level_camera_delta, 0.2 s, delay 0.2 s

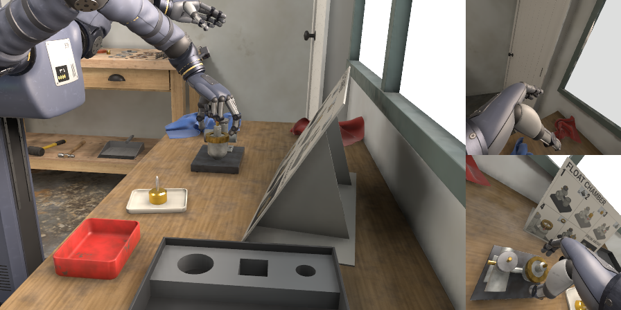R -36 289 1032, -1 100 0, 89 0 -46, 74, tips 15 2 124, 24 91 126, 6 91 125, -10 40 66, -22 39 60. L -57 50 1360, 83 50 -26, -41 23 -88, 96, tips 15 12 123, 21 -106 124, 4 -106 125, -13 -107 122, -28 -104 102. Base. Camera 396, 0 33 94, 100 -1 0

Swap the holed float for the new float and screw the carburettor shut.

R500517500500500500501t500500500i500500499m500500500r500500501l500500500 L500500500
